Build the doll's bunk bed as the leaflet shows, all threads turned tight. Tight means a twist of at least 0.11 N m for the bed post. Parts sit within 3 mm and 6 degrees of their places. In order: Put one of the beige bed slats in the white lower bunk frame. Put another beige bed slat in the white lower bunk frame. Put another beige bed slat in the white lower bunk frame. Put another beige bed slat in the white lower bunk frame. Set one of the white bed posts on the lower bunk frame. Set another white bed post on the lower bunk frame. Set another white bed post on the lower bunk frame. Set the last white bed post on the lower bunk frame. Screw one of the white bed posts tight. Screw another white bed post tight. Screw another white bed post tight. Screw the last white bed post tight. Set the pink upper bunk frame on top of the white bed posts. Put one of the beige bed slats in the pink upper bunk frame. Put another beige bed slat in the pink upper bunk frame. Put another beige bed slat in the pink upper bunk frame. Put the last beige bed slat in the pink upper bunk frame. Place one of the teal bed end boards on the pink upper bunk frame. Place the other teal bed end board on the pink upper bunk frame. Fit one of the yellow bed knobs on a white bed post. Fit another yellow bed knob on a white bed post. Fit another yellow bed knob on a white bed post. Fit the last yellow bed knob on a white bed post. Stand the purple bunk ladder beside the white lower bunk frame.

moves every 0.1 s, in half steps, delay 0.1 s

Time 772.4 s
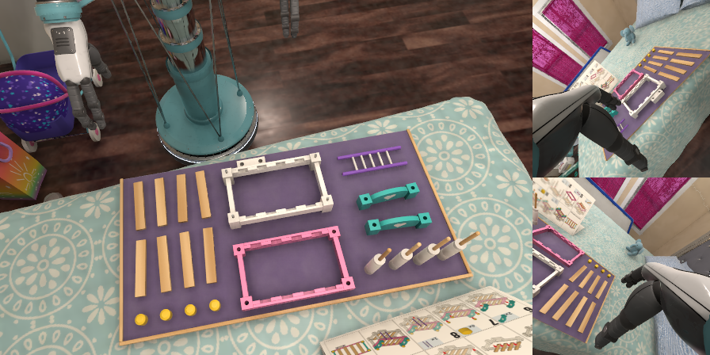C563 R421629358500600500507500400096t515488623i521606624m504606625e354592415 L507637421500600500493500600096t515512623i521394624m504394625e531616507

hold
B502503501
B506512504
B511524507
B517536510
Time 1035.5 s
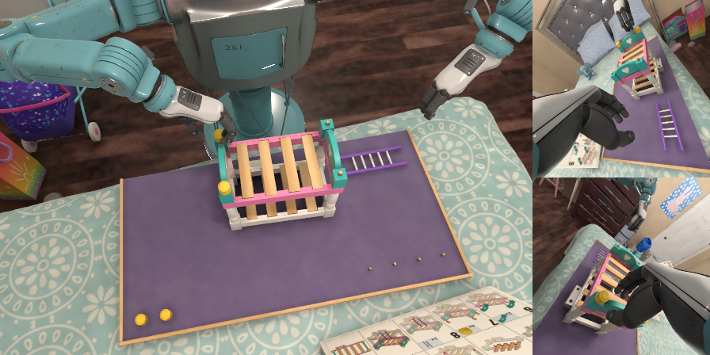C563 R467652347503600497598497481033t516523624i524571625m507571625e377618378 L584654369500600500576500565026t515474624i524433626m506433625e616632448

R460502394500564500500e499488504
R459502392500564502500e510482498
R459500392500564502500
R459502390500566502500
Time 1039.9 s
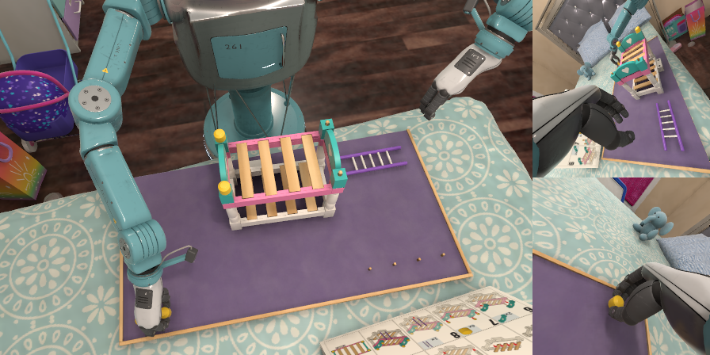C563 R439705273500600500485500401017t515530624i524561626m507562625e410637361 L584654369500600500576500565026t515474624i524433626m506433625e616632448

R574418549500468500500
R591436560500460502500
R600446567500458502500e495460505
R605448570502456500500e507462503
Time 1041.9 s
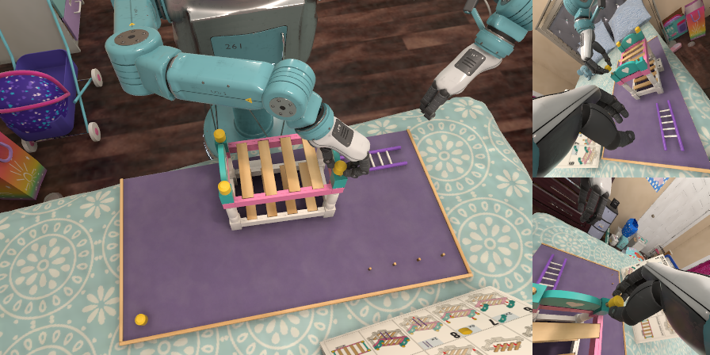C563 R533654334500600500594500467017t515530624i524561626m507562625e443616366 L584654369500600500576500565026t515474624i524433626m506433625e616631448

hold
R500502500
hold
hold
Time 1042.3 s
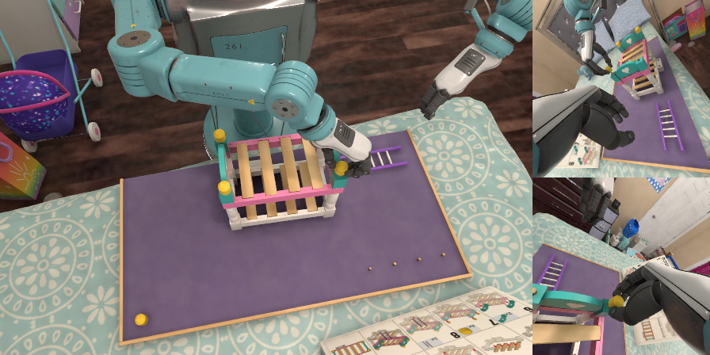C563 R533654334500600500594500467017t515530624i524561626m507562625e443616366 L584654369500600500576500565026t515474624i524433626m506433625e616631448

R500502500499500496500
R500506500498500490500
R498508498498500490500
R498508500499500494500
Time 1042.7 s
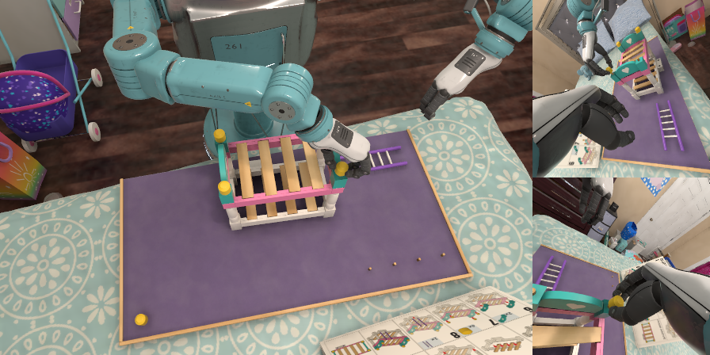C563 R533655334505600499594495467017t515530624i524561626m507562625e440617365 L584654369500600500576500565026t515474624i524433626m506433625e616631448

R500510500
R500512500
R500512500
R500512500
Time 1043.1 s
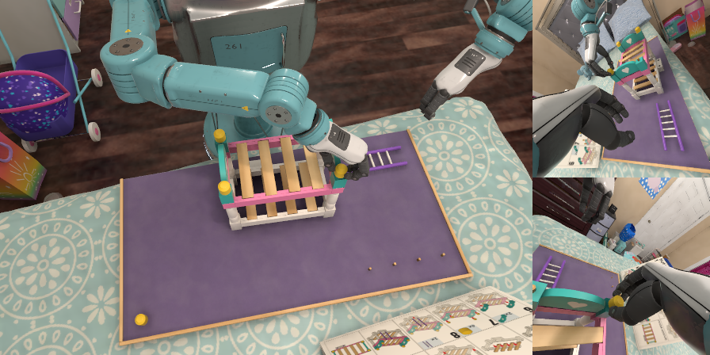C563 R533658334506600499594494467017t515530624i524561626m507563625e439618364 L584654369500600500576500565026t515474624i524433626m506433625e616631448

R500508500
R500504500
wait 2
Rt500503499i500498499m500499500
Rt500499500i500500501m500499500
Ri500501500m500501500
Rt500498500i500502500m500502500
Rt500498500i500502499m500503500
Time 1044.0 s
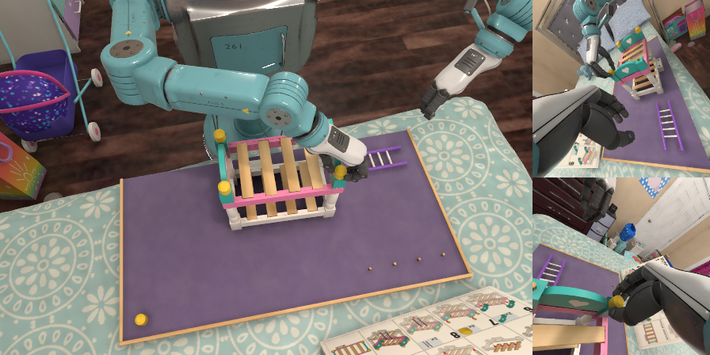C563 R533659334506600499594494467019t515529624i524562626m507563625e439619364 L584654369500600500576500565026t515474624i524433626m506433625e616631448

R500496500t500497500i500503500m500503500
R500476500t500494500i500509500m500506500
R498458498i500508500
R484466491500506500500m500504500
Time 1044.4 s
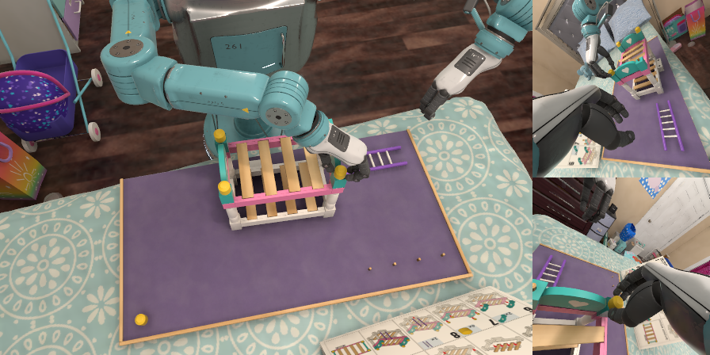C563 R533656334506600499594494467029t514525624i524568626m507568625e439617365 L584654369500600500576500565026t515474624i524433626m506433625e616631448

R463484478500514500500m500502500e471482497
R433498460500524500500t501500500e444482494
R410504446500532502500e426486496
R397504438502538502500i500499500e422488498
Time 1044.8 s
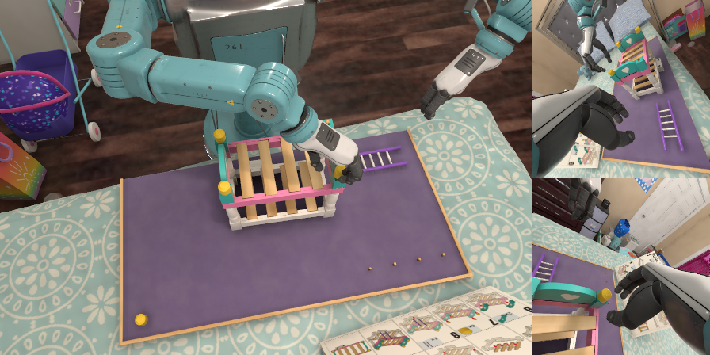C563 R523653328505600498589494455034t515522624i524572626m507571625e429614364 L585654369500600500576500565026t515474624i524433626m506433625e616631448

R390506435502542502500
R387506432500542502500
R387504432500542502500
R388504434502542502500e443496509
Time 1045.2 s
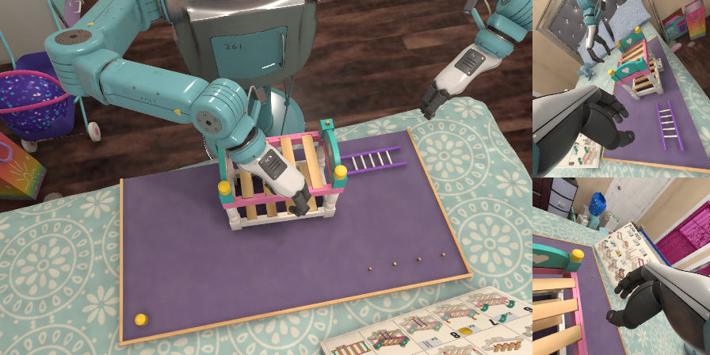C563 R499654314504600497571495430034t515523624i524571626m507571625e413613364 L584654369500600500576500565026t515474624i524433626m506433625e616631448

R388506434502542502500e449492512
R387504432500540502500
R387506432500540502500
R387506432502542502500
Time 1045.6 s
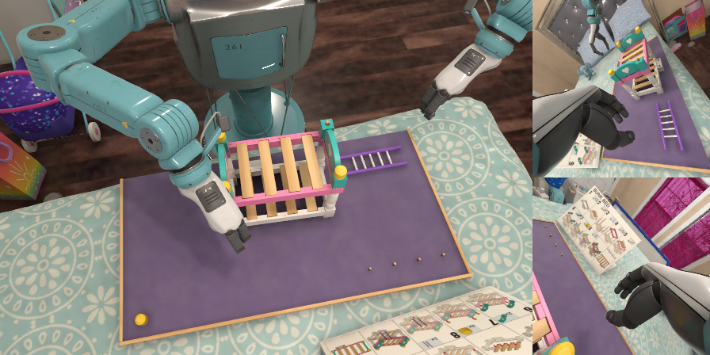C563 R474655300503600498547497412034t515523624i524571626m507571625e403613366 L584654369500600500576500565026t515474624i524433626m506433625e616632448

R387506432502542502500e481502506
R387506432501542504500
R388504434500542502500
R388508434502542502500
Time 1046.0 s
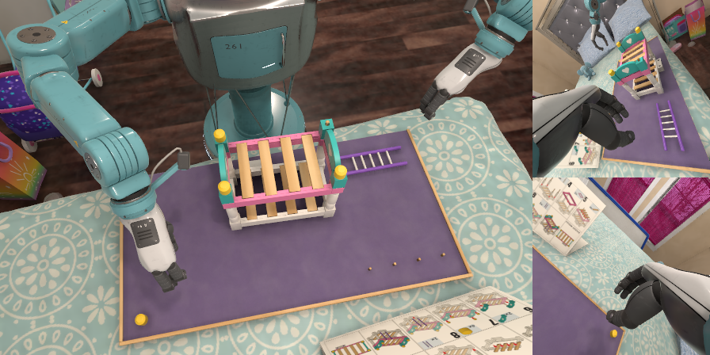C563 R450656285501600499517499401034t515523624i524571626m507571625e400615367 L584653370500600500576500565026t515474624i524433626m506433625e616631448

R392508433500540502500
R406518442500536502500
R424536453500530502500
R456572472500516502500e512532490
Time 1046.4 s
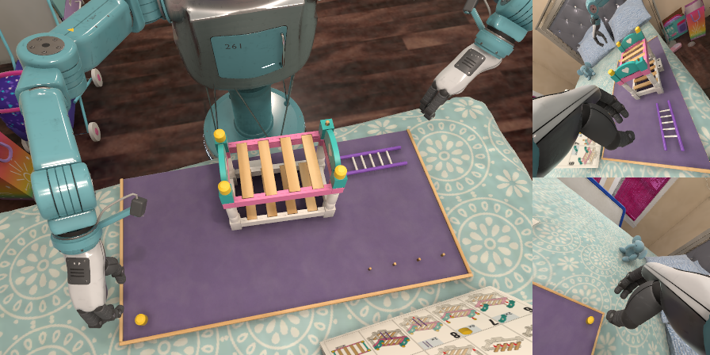C563 R428659273501600500489501401034t515523624i524571626m507571625e405620364 L584654369500600500576500565026t515474624i524433626m506433625e616631448

R483604487498506500500
R495622495498502500500
R500628498
R502626502
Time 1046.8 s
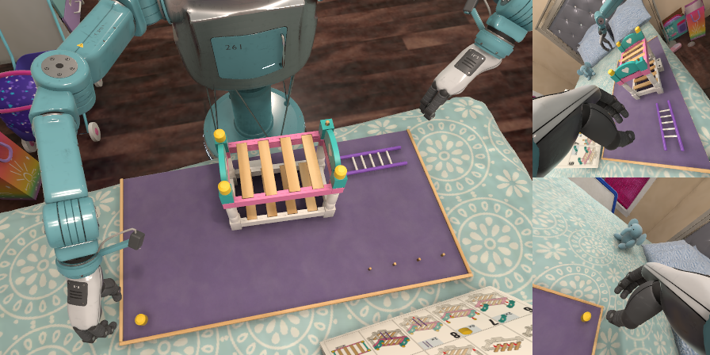C563 R423681270500600500483500401034t515523624i524571626m507571625e404630363 L584654369500600500576500565026t515474624i524433626m506433625e616632448

R502618502e511554496
R502590500e518542497
R502560500
R500532500
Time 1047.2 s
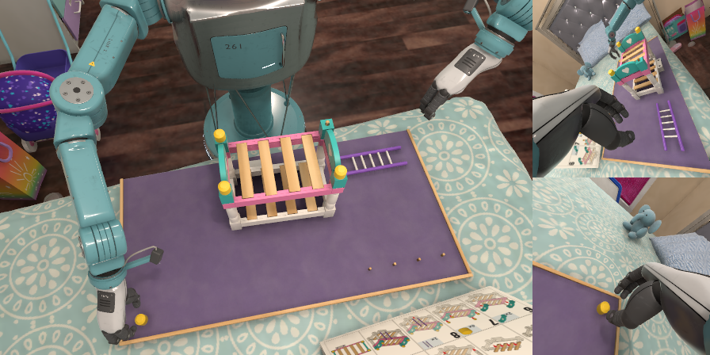C563 R424703270500600500484500401034t515523624i524571626m507571625e406640362 L584654369500600500576500565026t515474624i524433626m506433625e616631448

hold
hold
hold
R502512500
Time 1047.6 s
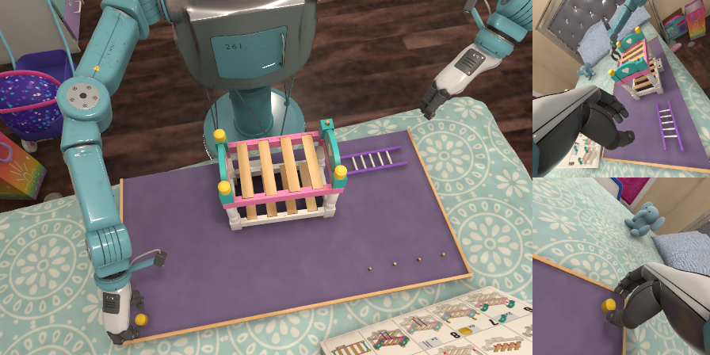C563 R424706270500600500484500401034t515523624i524571626m507571625e407641362 L584654369500600500576500565026t515474624i524433626m506433625e616631448

R502526500t500502500i500496500m500497500
R502532500t500504500i500494500m500495500
R500526498i500494500
R500516500t500504500i500494500m500495500
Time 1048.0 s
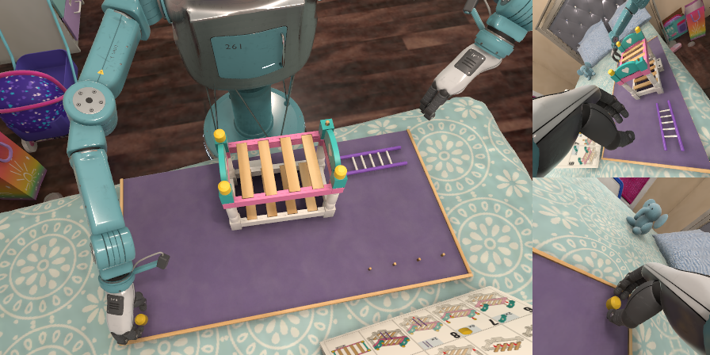C563 R424712270500600500484500401026t515526624i524566626m507567625e409645362 L584654369500600500576500565026t515474624i524433626m506433625e616631448

Rt500503500m500495500
Rt500503500
Rt500503500i500497500m500496500
Rt499500500i500498500m500499500
Rt500504499i499497499m500498499
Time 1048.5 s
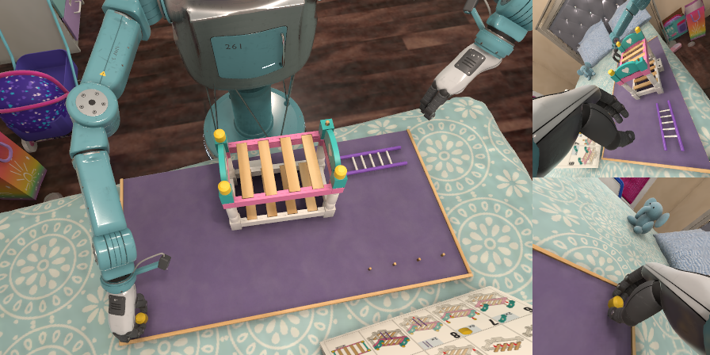C563 R424712270500600500484500401019t516528624i524562626m507563626e409645362 L584654369500600500576500565026t515474624i524433626m506433625e616631448

Rt500507498i499496498m500497498
hold
Rt501508498i500496499m500496499
hold
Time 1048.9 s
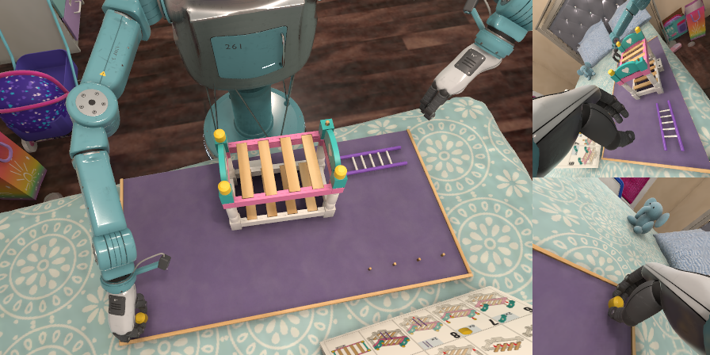C563 R424712270500600500484500401017t515529624i524560625m507562625e409645362 L584654369500600500576500565026t515474624i524433626m506433625e616631448

hold
R500476500
R500446500
R500408500
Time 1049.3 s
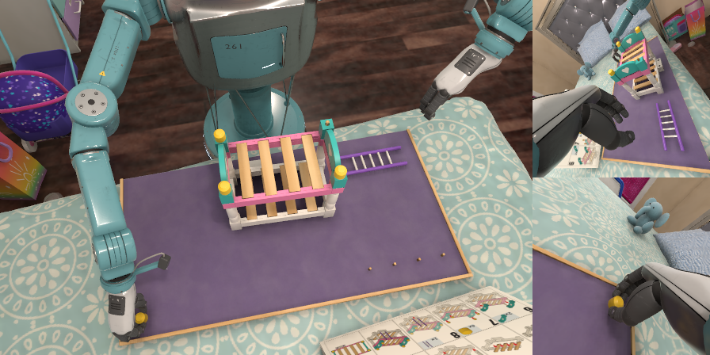C563 R424709270500600500483500401017t515529624i524560625m507562625e407642362 L584654369500600500576500565026t515474624i524433626m506433625e616631448

R500384500e482432501
R500368500
R500362500
R500360502
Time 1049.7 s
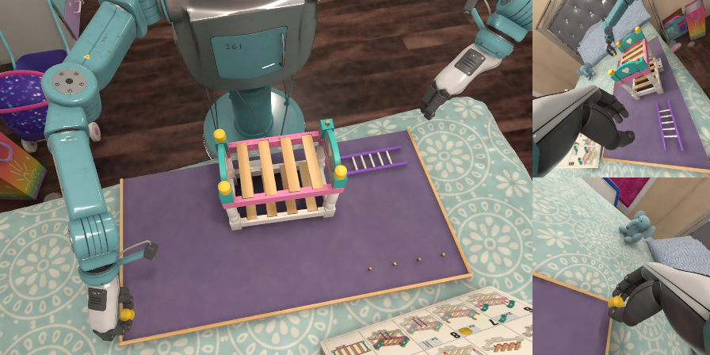C563 R424684270500600499484499401017t515529624i524560625m507562625e404628363 L584654369500600500576500565026t515474624i524433626m506433625e616631448

R507364507502496500500
R527376523502484502500
R549396544500472502500e481440520
R571432566500460500500
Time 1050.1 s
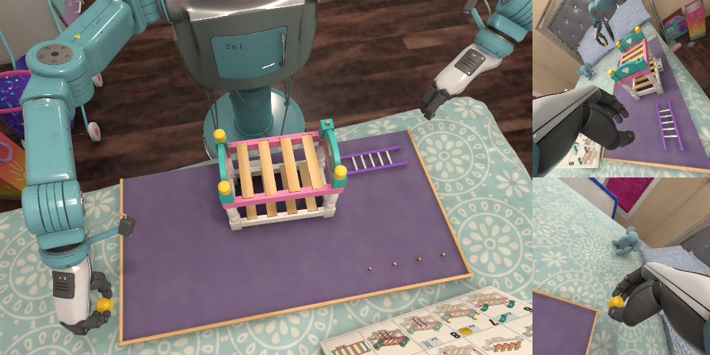C563 R428656273500600500491500400017t515529624i524560625m507562625e403616366 L584654369500600500576500565026t515474624i524433626m506433625e616631448

R587468581500450500500
R596492590502442500500
R601498593502440500500e470494514
R603502595502440498500e481494510
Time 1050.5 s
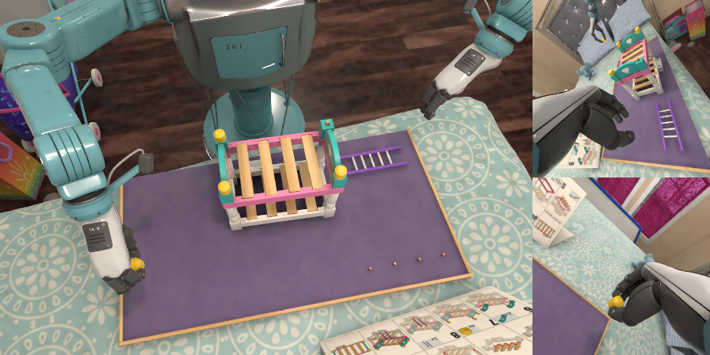C563 R447649290499600500529500404017t515529624i524560625m507562625e394612370 L584654369500600500576500565026t515474624i524433626m506433625e616631448

R604502597502440498500
R605504594502440498500
R605504594502440500500
R606502596502440500500e530504486
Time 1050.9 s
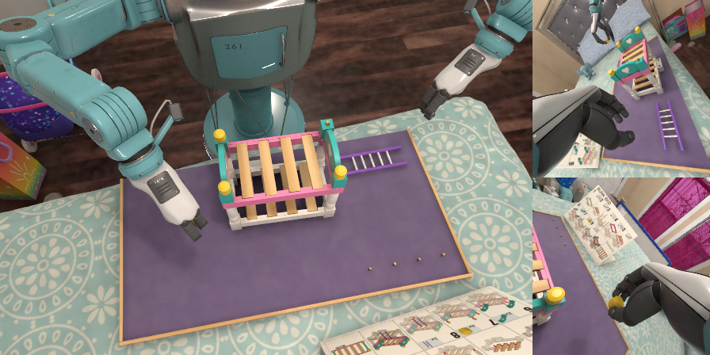C563 R469649310500600499567500425017t516529624i524560625m507562625e395612370 L584654369500600500576500565026t515474624i524433626m506433625e616631448

R604502597502440500500m499495498e538504485
R603502595502440498500e548502483
R605502594502440498500
R605502594502440500500
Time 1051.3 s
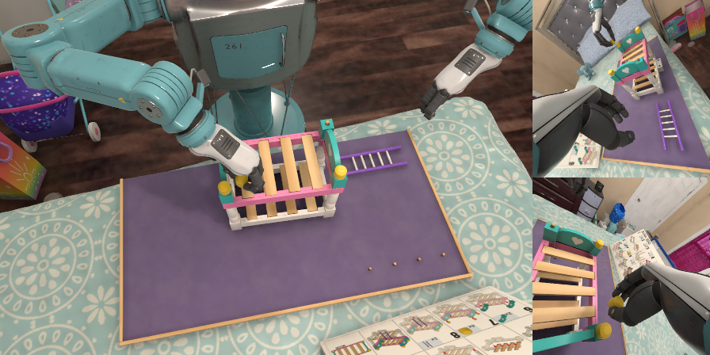C563 R491649330500600499592500461016t516529624i524560625m506562625e405613366 L584654369500600500576500565026t515474624i524433626m506433625e616631448

R603502595502440500500
R601502595502440500500e587510488
R601502591502442500500e597508494
R594502586500446500500e598510500
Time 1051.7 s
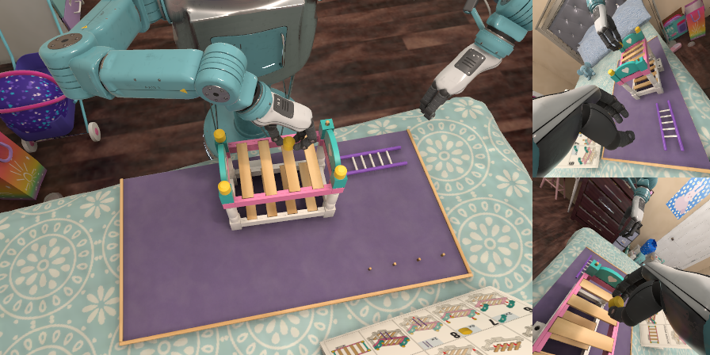C563 R513649351499600500600501505016t516529624i524560625m506562625e424615363 L584654369500600500576500565026t515474624i524433626m506433625e616632448

R581506574500452498500e593512505
R554520551502468498500
R527532525502484500500
R509526506
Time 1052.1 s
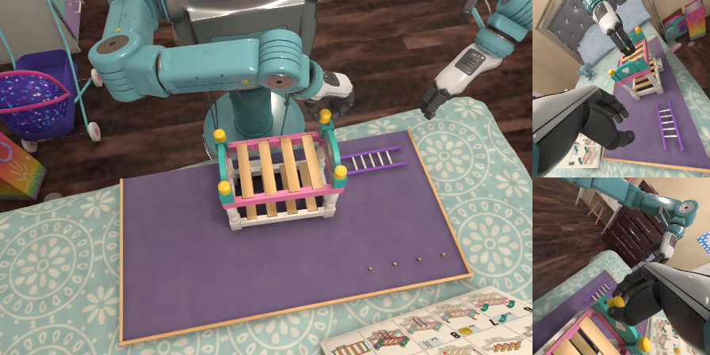C563 R528652364500600500594500534016t516529624i524560625m506562625e438618364 L585653370500600500576500565026t515474624i524433626m506433625e616631448

hold
R500500502
R498500500500500498500
hold
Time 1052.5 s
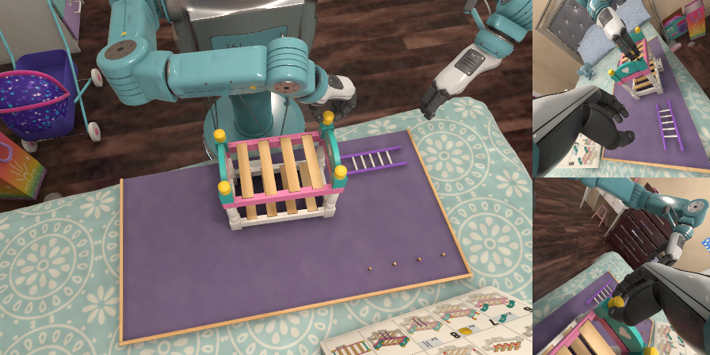C563 R529654365500600500594500535016t516529624i524560625m506562625e438619364 L584654369500600500576500565026t515474624i524433626m506433625e616631448

R500500500
hold
R500502502495500497500
R501506504490500492500
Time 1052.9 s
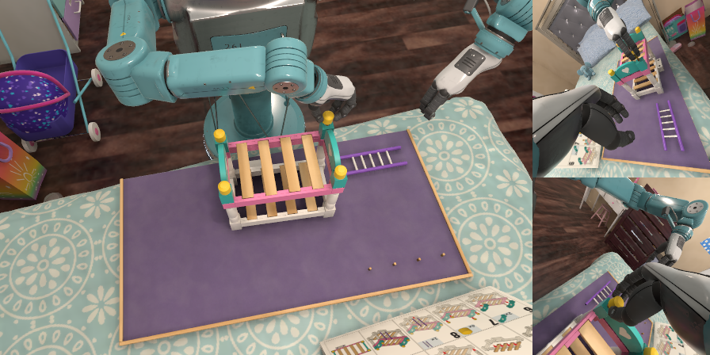C563 R529654365501600500594499535016t516529624i524560625m506562625e437619364 L584654369500600500576500565026t515474624i524433626m506433625e616631448

R500508502490500492500
R500510502495500495500
R500510500
R500510500
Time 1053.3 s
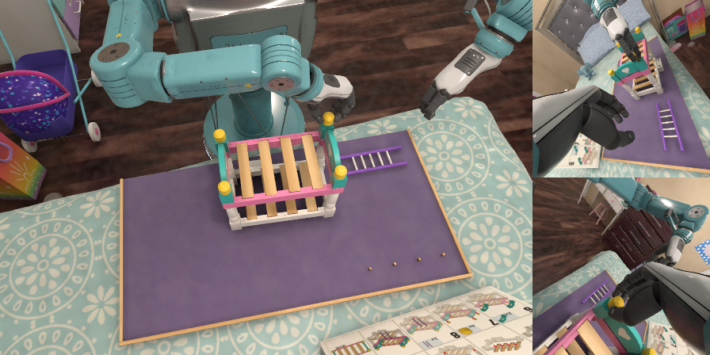C563 R529656365505600494593497536016t516529624i524560625m506562625e435620363 L584654369500600500576500565026t515474624i524433626m506433625e616631448

R500512500
R500512500
R500508500
hold
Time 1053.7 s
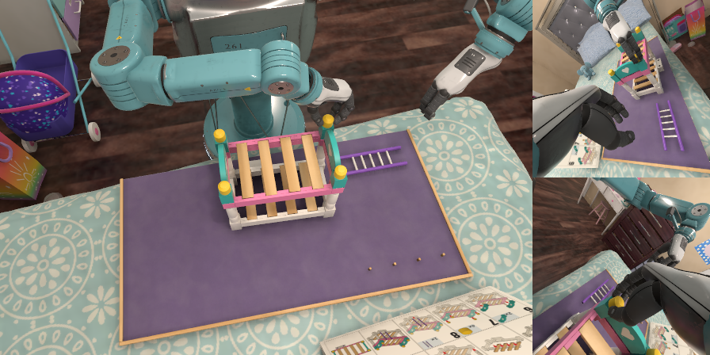C563 R529659365505600494593497536016t516529624i524559625m506561625e434621363 L584654369500600500576500565026t515474624i524433626m506433625e616631448

hold
hold
Lt500503501i500495501m500503498
Lt500514502i498483502m499515488
Lt500525502i495472501m499524469
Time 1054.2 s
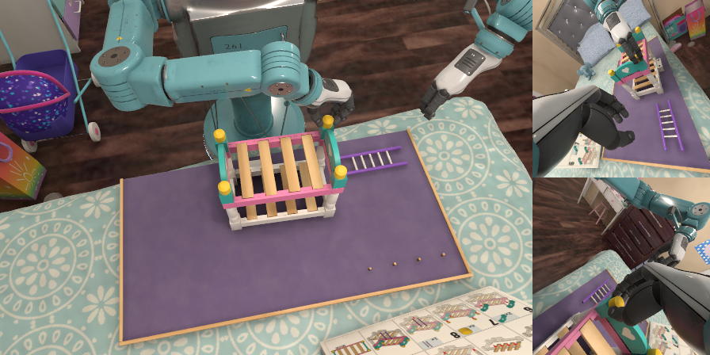C563 R529659365505600494593497536016t516529624i524559625m506561625e434621363 L584654369500600500576500565028t515475624i524430626m506435624e616631448

Rt499507499 Lt501530500i496469498m500518462
Lt500527497i494478496m501508467
Li495489497m501502481
Lt500508498
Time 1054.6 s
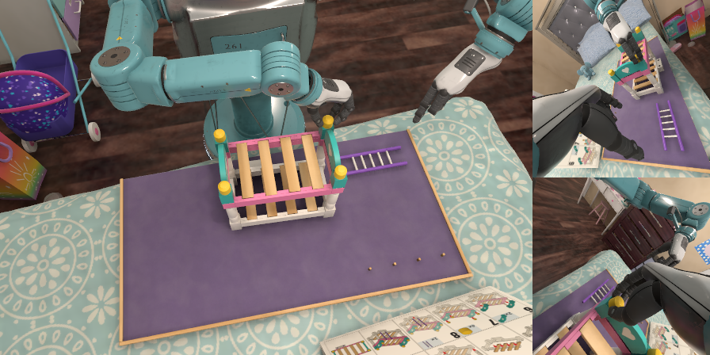C563 R529659365505600494593497536016t515529624i524559625m506561625e434621363 L584654369500600500576500565066t515508624i518397625m506456583e616631448

Lm500500494
Rt500505499i499498500m500497499 L500502500t500499500i499506501
Rt500502500i500499500m500499500 L496516503500490500500t500493501i500512501
Rt500499500i500501500m500501500 L493538507500478500500t500488501i500516497
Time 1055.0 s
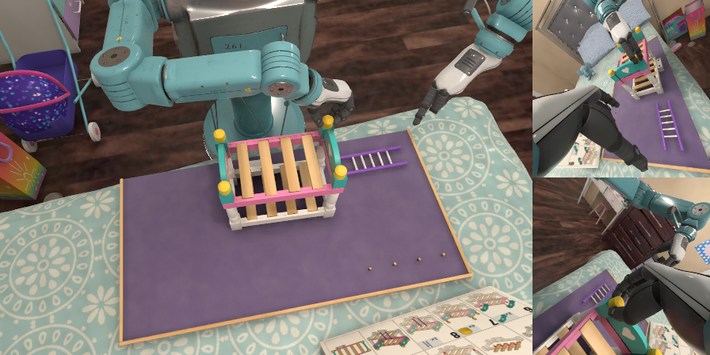C563 R529659365505600494593497536016t515529624i524560625m506562625e434621363 L584654369500600500575500566068t515511623i515399625m506456575e616632449

Rt500499500m500501500 L486566513500462500500t500487500i500513493
Rt500498500i500502500m500502500 L483588515500448500500t500488495i500513485
Rt500498500i500503500m500503500 L479602518500440500500t500488489i501512486
R500498500t500495500i500507500m500506500 L477606521500436500500t500487484i501511490
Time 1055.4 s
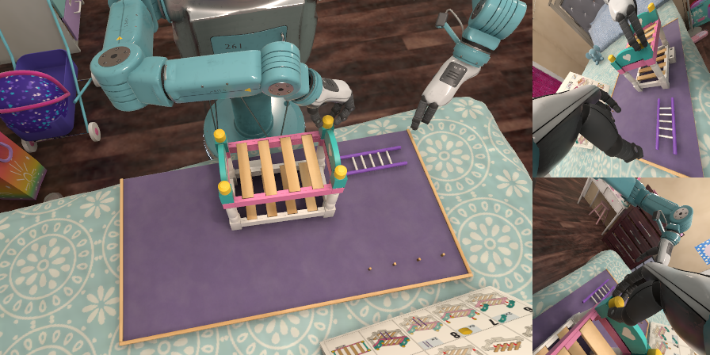C563 R529659365505600494593497536020t515527625i524561625m506563625e434621363 L582670372501600501551499586042t515495622i515419614m506456575e617635460

R500478500t500495500i500509500m500507500 L477608521498436500500t501490486i502510496
R498458500i500508500 L477608521498436502500t501489492i501509499
R489456498500502500500 L477606521498438502500t501490497i501505500
R475468495500506500500e474474503 L481600516498442500500t501488499i500505500
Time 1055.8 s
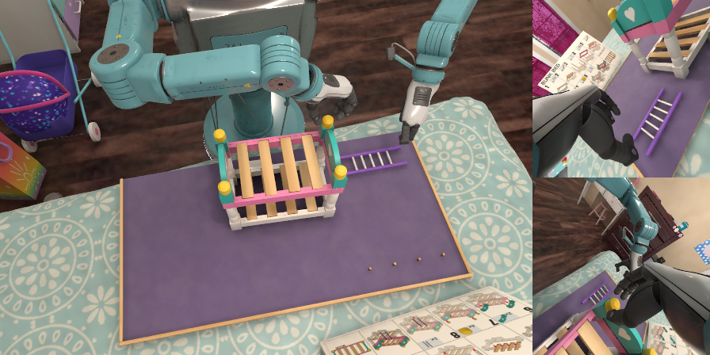C563 R528653365505600494593497535033t515522625i524570625m506570625e434618363 L577693377500600501506499600022t516481607i517431608m506456574e617638462

R441482489500512500500 L485580509498460500500t500500499i500501500
R409494482502520502500 L493558503498480500500t500500499i501504498m500500498
R384500479502524502500 L498532500t500503500i500502500m500501500
R374500477502524502500e374500513 L500512500t500498500m500500501
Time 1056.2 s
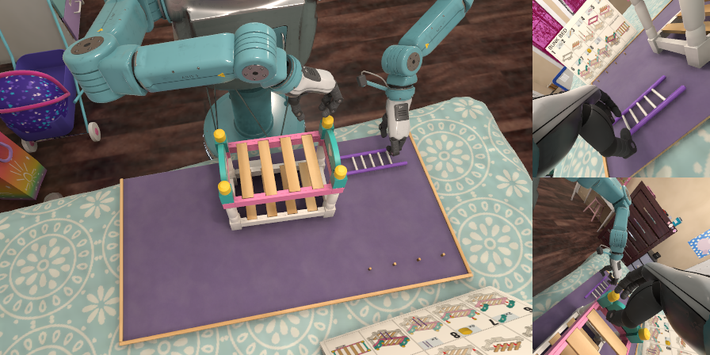C563 R514650362504600494597497525034t515522625i524571625m506571625e416616363 L574709379499600500482500598016t517476606i518434607m506456573e616642457

R370500478502526502500e373500526 Lt501496500m500500501
R370500478505526503500e378506535 Le502494498
R369500476505526503500e384514544 Lt500499500i500501500
R369500476503526504500e388518554 Lt500497499i501505498m500500498
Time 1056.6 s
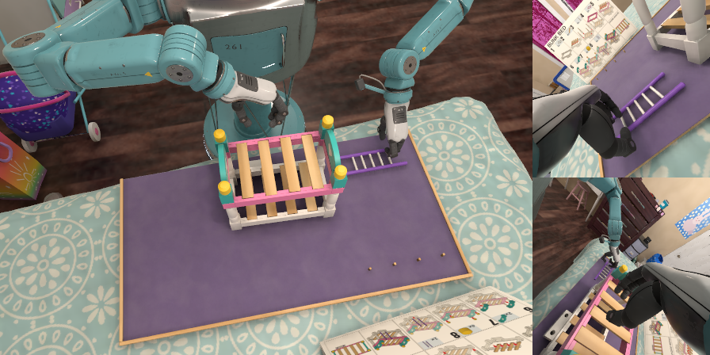C563 R486650358503600496600497506034t515522625i524571625m506571625e389618371 L574709379499600500482500598012t518473606i517435608m506457574e617641457

R369500476503526504500e396516562 Lt500499501i500501500m500499500
R369500476505526503500 Lt500497500i500503499m500500499
R369498476504526501500 Lt500499501i499498501m500500501
R369500476502526502500 Lt500499500
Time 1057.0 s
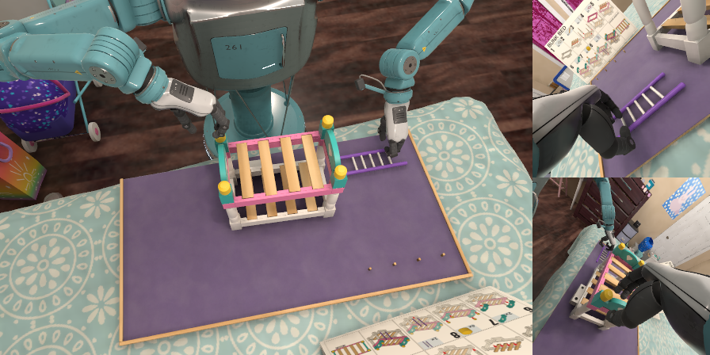C563 R458650353501600497599498486034t515522625i524571625m506571625e368623385 L574709379499600500482500598009t517471606i518437607m506456573e617642457

R369500476503528504500
R369500476503526504500 Li500499500
R378500476502524502500
R392502480502522502500
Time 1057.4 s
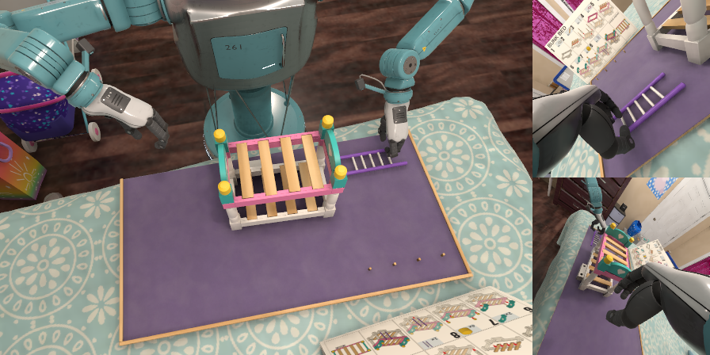C563 R430650348501600499594499467034t515522625i524571625m506571625e356629400 L574709379499600500482500598009t517470606i518436608m506457574e617642457

R426514485502516502500
R460524491502508502500
R485520495
hold
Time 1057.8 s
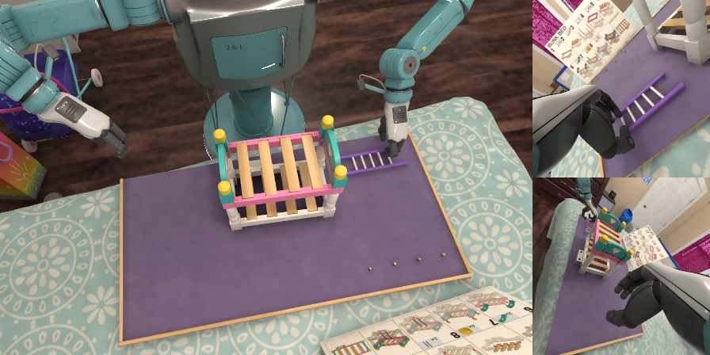C563 R416653346500600500591500458034t515522625i524571625m506571625e353631406 L574709379499600500482500598009t517470606i518435608m506457574e617642457

hold
R500500500
L500502500
L500512500
L500524500
